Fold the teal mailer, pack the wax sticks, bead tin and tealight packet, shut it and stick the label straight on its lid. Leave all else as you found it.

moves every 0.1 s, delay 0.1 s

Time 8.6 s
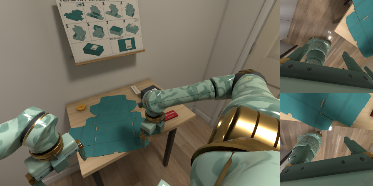C536 R517631347501600499563500577110e585554341 L446612301500600500564500577110e409542240 E450536

hold
L501500500
L503500500500499498500
L506500499501498496500e498501498
R500499499 L510499499501496493500e497500497
L515499500501495490500e497501497
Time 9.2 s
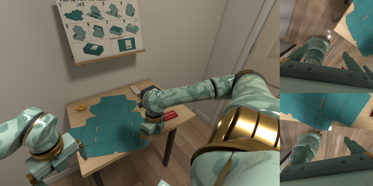C536 R516631347501600499563500577110e585554341 L447612301503600500562498578110e409542239 E450536

L519498501502493487500e496503496
L523496502502490485500e494504493
L526493502501488482500e494505493
L528490504501486479500e493505492
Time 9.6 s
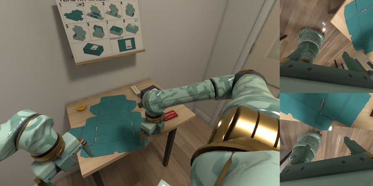C536 R516631347501600499563500577110e585554341 L455611301521598504552485584110e407543238 E450536

L530485506501484476500e493505492
L531479508500481473500e492506490
L529474511498478471500e491507488
L525468514497475468500e491508488
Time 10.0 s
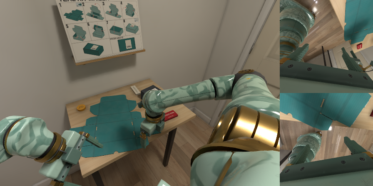C536 R516631347501600499563500577110e585554341 L468605304552584514521472593110e405545234 E450536

L520462519495472466500e491508487
L511458522493470464500e491508486
L501456525491468462500e490509484
L489457528488466461500e491510485
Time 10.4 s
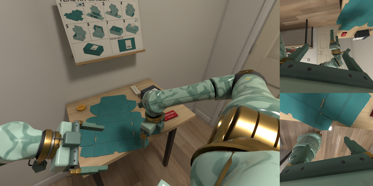C536 R516631347501600499563500577110e585554341 L477589312577553536469482593110e401548229 E450536

L476460529485465459500e491511484
L463466529484464458500e491511482
L452474527482463458500
L443486522480462458500
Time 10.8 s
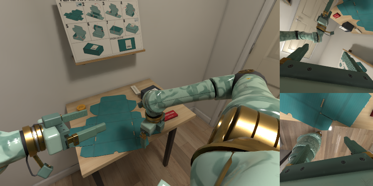C536 R517631347501600499563500577110e585554341 L467572325570519569429533563110e397551222 E450536

L437499516479462458500
L433511508478463458500e494511482
L434523498477463460500e494510481
L436535488475463462500e494509481
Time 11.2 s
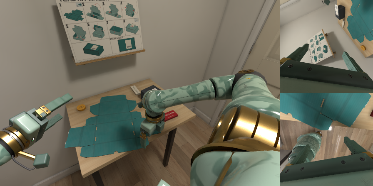C536 R516631347501600499563500577110e585554341 L444569332537512592443581512110e394555214 E450536

L444543478475464464500e495508482
L452548468475466466500
L461550460475467469500
L471549453475469473500e497505484
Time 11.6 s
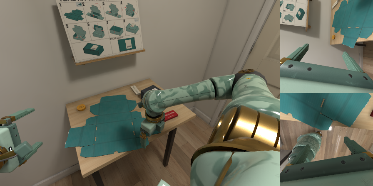C536 R517631347501600499563500577110e585554341 L418585325498538593504593462110e392558206 E450536

L479546448474471476500e498506485
L487542445475474478500e498504485
L494536444476477481500e498503486
L499530445477480484500e499503488
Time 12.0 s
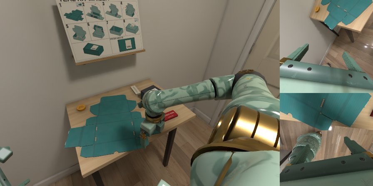C536 R516631347501600499563500577110e585554341 L406609301483576563563557447110e390560198 E450536

L503524447477482486500e499502489
L505518450479484488500e499501490
L506513455481487490500e499501491
L507510460483490492500e499501492
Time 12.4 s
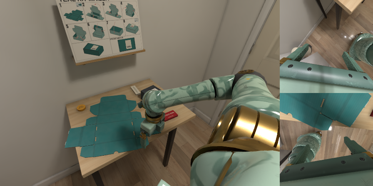C536 R516631347501600499563500577110e585554341 L407619278489595530586524455110e390562193 E450536

L507506466486492494500e500501493
L506504471488493495500e500501494
L505502476490495496500e500501496
L503501482492497497500e500501497
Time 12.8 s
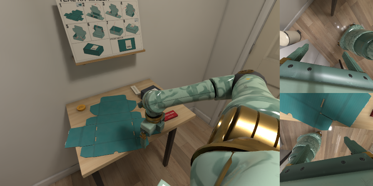C536 R516631347501600499563500577110e585554341 L410623263497600509593506464110e390562189 E450536

L502500489495498498500
L501500494
L501500498499500500500
hold
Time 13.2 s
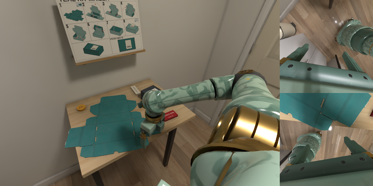C536 R516631347501600499563500577110e585554341 L411623257500600501594500467110e390562188 E450536

hold
R483497490
R464495480
R455494476
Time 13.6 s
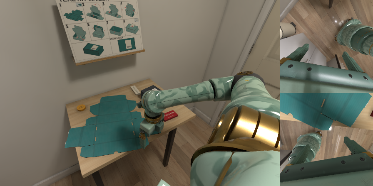C536 R514631345501600499563500577110e583559341 L411623257500600500594500467110e390562188 E450536

R455493476
R456493477
R456493476
R457494476500500501500
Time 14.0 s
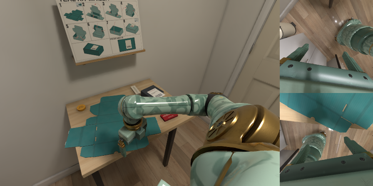C536 R497628336501600500563500577110e565577342 L411623257500600500594500467110e390562188 E450536

R457494476
R457493476e450512498
R457493476e450509496
R457494476e451504494
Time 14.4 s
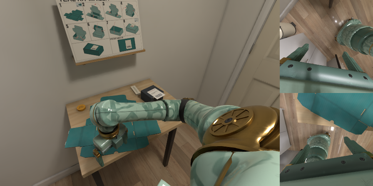C536 R475625324500600500563500577110e543584343 L411623257500600500594500467110e390562188 E450536

R460494478e455501493
R476495486e473500495
hold
hold
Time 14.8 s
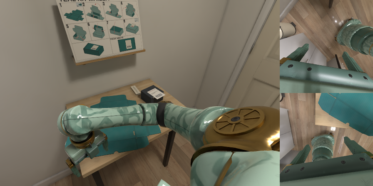C536 R459623316501600500563499577110e525584340 L411623257500600500594500467110e390562188 E450536

R501500501
R500500500
hold
B502500495
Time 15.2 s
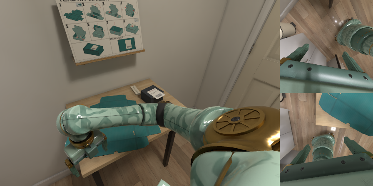C536 R459623316500600500563500577110e525585340 L411623257500600500594500467110e390562188 E450536

B505500487
B509500478
B513500469
B516500461
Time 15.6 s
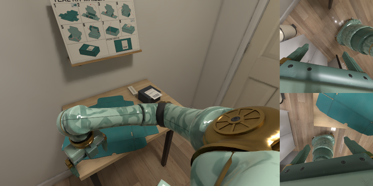C536 R459623316500600500563500577110e525585340 L411623257500600500594500467110e390562188 E450536

B519500454
B522500448
B524500443
B525500439
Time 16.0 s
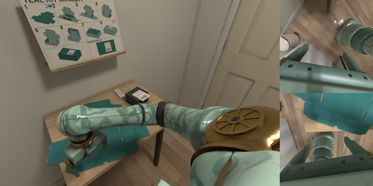C536 R459623316500600500563500577110e525585340 L411623257500600500594500467110e390562188 E450536

B526500436
B527499435
B527499435
B526500437
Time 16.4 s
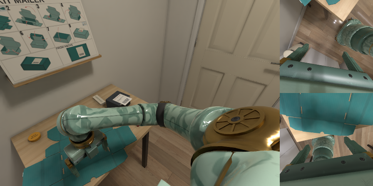C536 R459623316500600500563500577110e525585340 L411623257500600500594500467110e390562188 E450536

B525500439
B523500443
B521500448
B519500455
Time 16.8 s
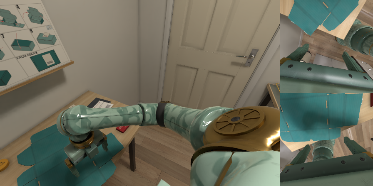C536 R459623316500600500563500577110e525585340 L411623257500600500594500467110e390562188 E450536

B516500462
B513500469
B509500478
B505500487
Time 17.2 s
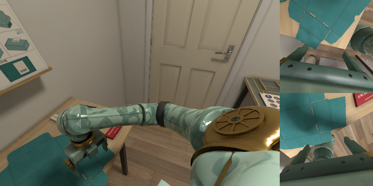C536 R459623316500600500563500577110e525585340 L411623257500600500594500467110e390562188 E450536

hold
hold
hold
hold
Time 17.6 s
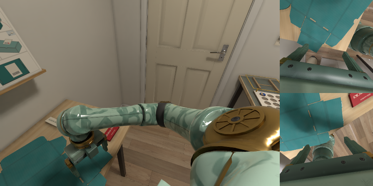C536 R459623316500600500563500577110e525585340 L411623257500600500594500467110e390562188 E450536

hold
E504502
E524511
E555526
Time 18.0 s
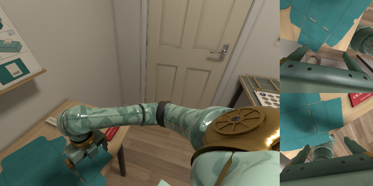C536 R459623316500600500563500577110e525585340 L411623258500600500594500466110e390562188 E450537

E587542
E610553
E615555
E601548
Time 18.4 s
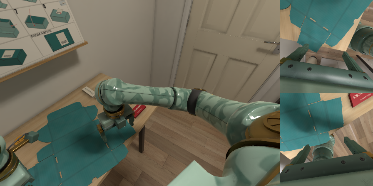C545 R488620327500600500584500554110e558582330 L424620286500600500579500439110e382559227 E468545

E570533
hold
hold
hold
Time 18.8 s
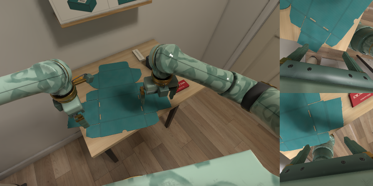C555 R522618329500600500598500521110e588579307 L447618314500600500553500415110e388557273 E489555

hold
hold
hold
R501502499500500500460 L502501502500501500460
R507516496501500500460 L514509512501504497500
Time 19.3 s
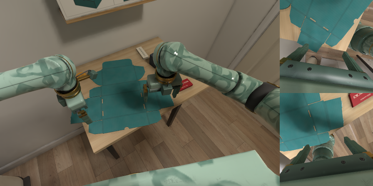C555 R523617329500600500598500519110e590579306 L449617315500600500551500414110e388557275 E490555

R513531494502500500460 L527519523502508494500
R515538494503500500460 L533523529503511493500
R514540494503500500460e508525468 L534525531504513492500
R511538494503500500470 L533526530504513491500
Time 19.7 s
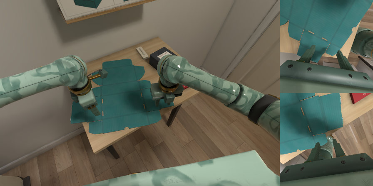C555 R528629327500600502598499519030e593586298 L458625323507600502542499409070e396563279 E490555

R508535495 L532528529504513491500
R504521498 L528531526504512492500
L521533520504509494500
R500500500501500500500 L511527511503504496500
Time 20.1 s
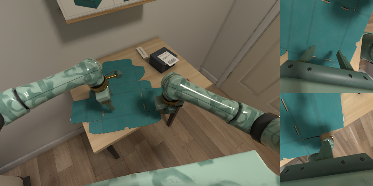C555 R531643325500600505598499520000e594593288 L472637336520598503523498403070e410573283 E490555

L504520503
R500499499 L500514500501500500500
L498511499
L498512499
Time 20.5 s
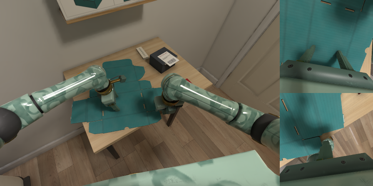C555 R531643326500600506598499520000e595593289 L475646339524597505520500402070e415578283 E490555

hold
hold
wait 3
R499500502
hold
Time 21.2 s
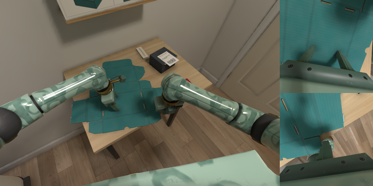C555 R531643326500600506598499520000e595593289 L475646340524597505520500402070e415578283 E490555

hold
hold
R498506502 L498513498
R497513503 L497514498
R497513502
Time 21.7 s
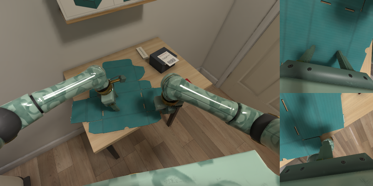C555 R531644326500600506598499519000e594594289 L475646340524597505520500402070e415578283 E490555

R498510501
R498505501
R496505501 L498515498
R494505500
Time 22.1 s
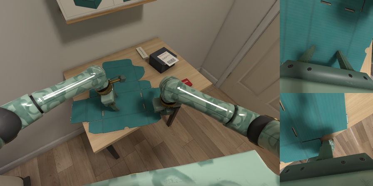C555 R530647327500600506598499520000e592595288 L474646340524597505520500402070e415578284 E490555

R493504500
R492501500
R492496500
R494489501
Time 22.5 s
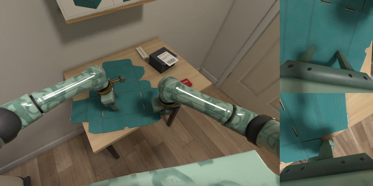C555 R529647326501600506598498520000e591595289 L474646340524597505520500402070e415578284 E490555

R493484500
R490483500
R487483499
R484484499
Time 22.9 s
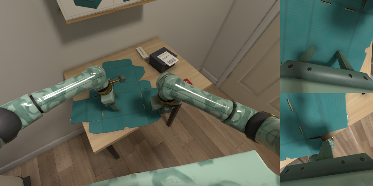C555 R527642326501600505598498520000e591593291 L474646340524597505520500402070e415578283 E490555

R483487498
R491493500
R501500502
R513511504
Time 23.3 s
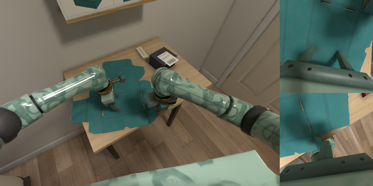C555 R523636325501600505598498520000e588592295 L475646340524597505520500402070e415578284 E490555

R520520505500500501500e514507483
R516525504
R507524502
R499515501
